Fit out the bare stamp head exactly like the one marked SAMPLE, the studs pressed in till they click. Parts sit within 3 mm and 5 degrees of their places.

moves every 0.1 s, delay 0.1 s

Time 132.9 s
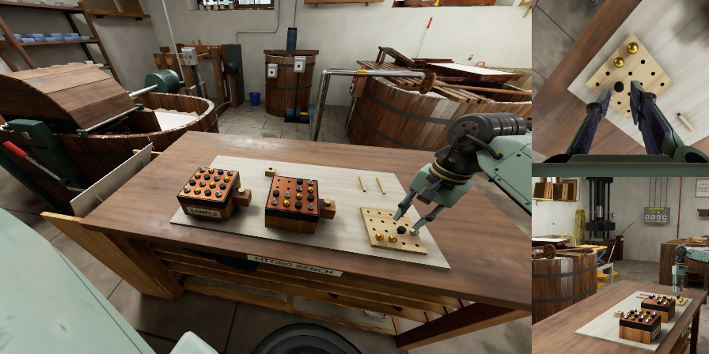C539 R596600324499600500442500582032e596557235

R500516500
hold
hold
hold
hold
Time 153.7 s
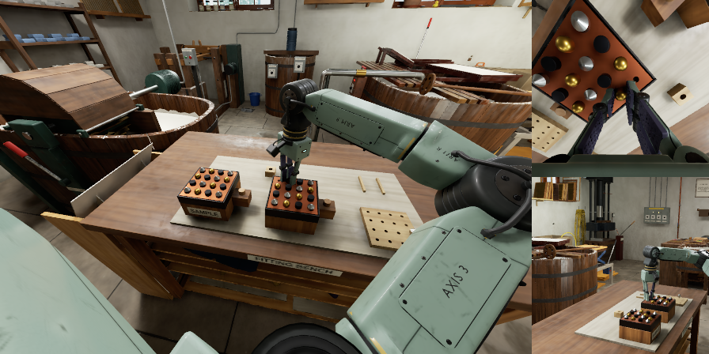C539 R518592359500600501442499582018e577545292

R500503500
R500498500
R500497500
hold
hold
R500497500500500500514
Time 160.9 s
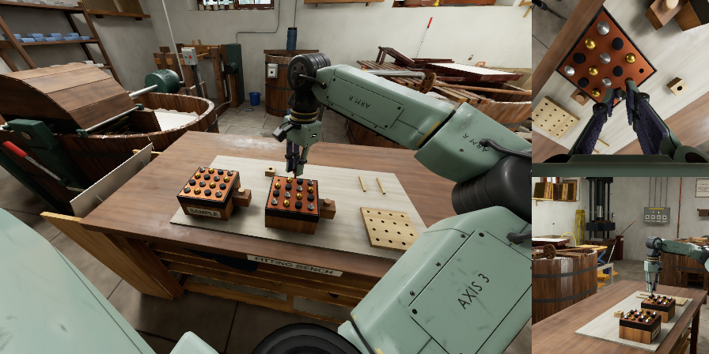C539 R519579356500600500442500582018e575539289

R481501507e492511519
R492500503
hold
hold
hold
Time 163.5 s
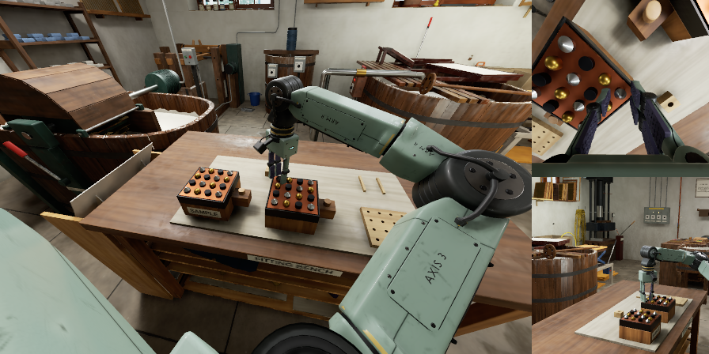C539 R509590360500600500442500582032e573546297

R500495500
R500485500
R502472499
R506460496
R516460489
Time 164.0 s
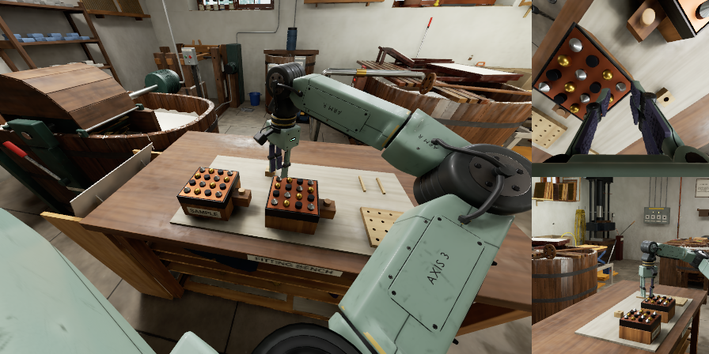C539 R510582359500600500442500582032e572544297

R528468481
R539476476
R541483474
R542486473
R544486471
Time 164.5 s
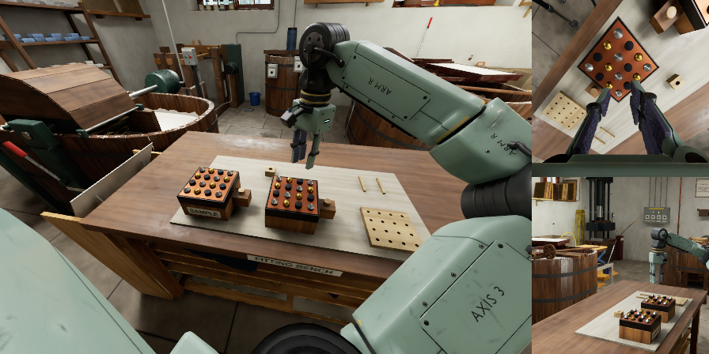C539 R527567349500600501442499582032e578539284

R538488474
R528492481
R517495489
R507498496
R502500499
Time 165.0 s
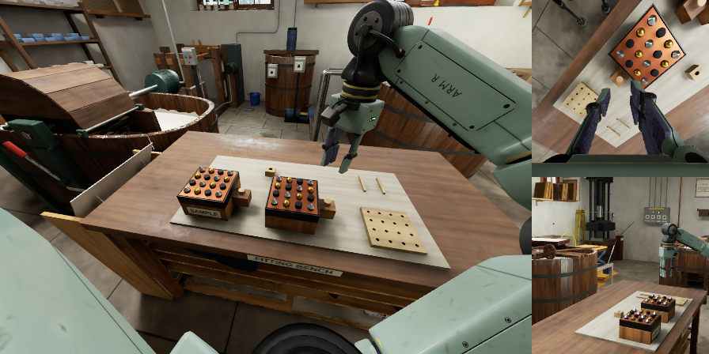C539 R543562339499600501442499582032e586541270

hold
hold
hold
hold
hold
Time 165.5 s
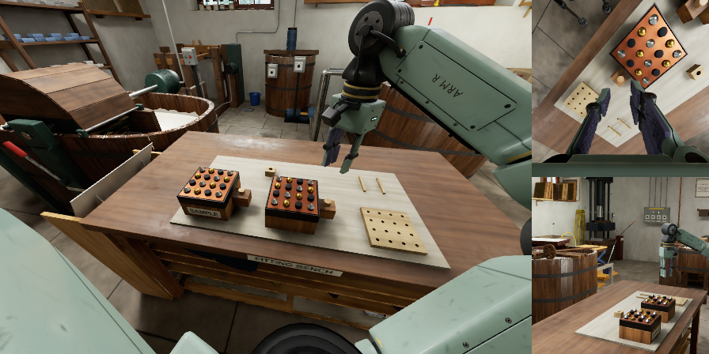C539 R543562339500600500442500582032e586541270

hold
hold
hold
hold
hold
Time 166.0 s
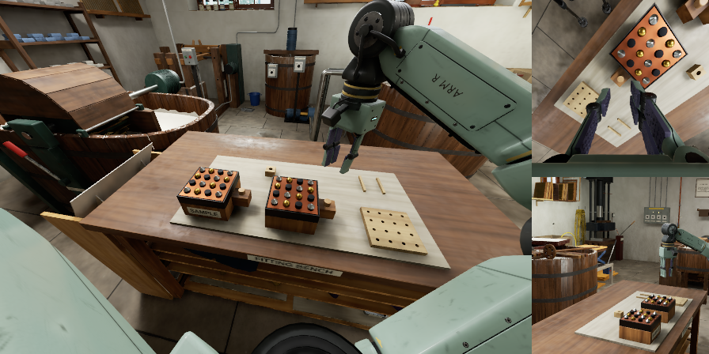C539 R543562339500600500442500582032e586541270

done
